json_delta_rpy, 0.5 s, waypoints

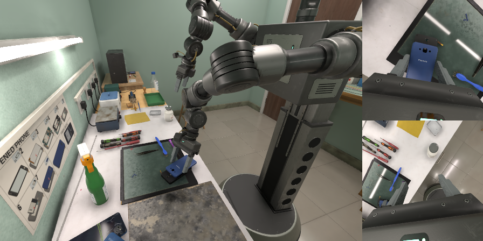R 505 -183 266, 25 -22 -94, -59 -81 3, 79. L 565 149 41, 35 22 -91, 54 -84 0, 66. Camera 636 651 521, -14 -87 -48, -99 16 0

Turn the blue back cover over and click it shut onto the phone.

{"right": {"position": {"x": 33.8, "y": 8.9, "z": -30.1}, "rotation": {"roll": -7.6, "pitch": -13.2, "yaw": 12.0}}, "left": {"position": {"x": 0.1, "y": 0.1, "z": 0.0}, "grip": 0.59}}
